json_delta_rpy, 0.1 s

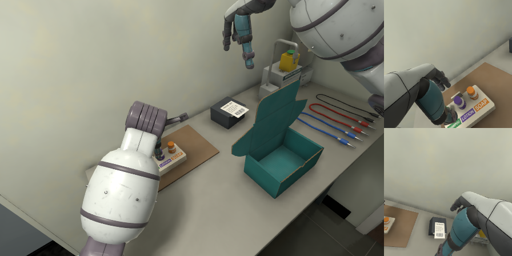R 802 -38 1227, 0 0 -100, 100 0 0, 85, tips 21 -14 152, 22 130 152, 9 54 93. L 801 274 959, 7 2 -100, -97 -22 -7, 68, tips 21 -14 153, 34 -102 155, 9 -103 155. Base. Camera 276 252 1471, 73 -18 -67, -31 -95 -8

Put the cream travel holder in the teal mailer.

{"left": {"position": {"x": 1.9, "y": -4.0, "z": 2.2}, "rotation": {"roll": 0.2, "pitch": -0.3, "yaw": 1.7}, "grip": 0.74, "thumb": {"thumb_x": 0.1, "thumb_y": 3.7, "thumb_z": 0.0}, "index": {"index_x": 0.0, "index_y": -3.7, "index_z": 0.1}, "middle": {"middle_x": 0.0, "middle_y": -3.8, "middle_z": 0.0}}}
